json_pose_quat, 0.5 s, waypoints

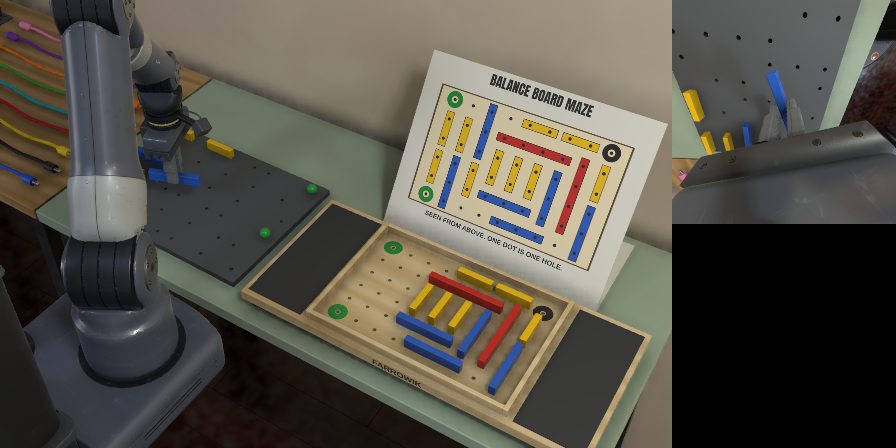R 398 213 100, -1 0 -100, -93 -36 1, 11. Base. Camera -458 -754 1130, 60 42 -68, 56 -83 -2
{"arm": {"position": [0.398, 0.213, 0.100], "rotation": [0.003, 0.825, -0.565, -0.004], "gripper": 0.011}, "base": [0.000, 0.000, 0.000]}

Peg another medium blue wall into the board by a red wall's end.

{"arm": {"position": [0.425, 0.026, 0.100], "rotation": [0.003, 0.929, -0.370, -0.003], "gripper": 0.000}}
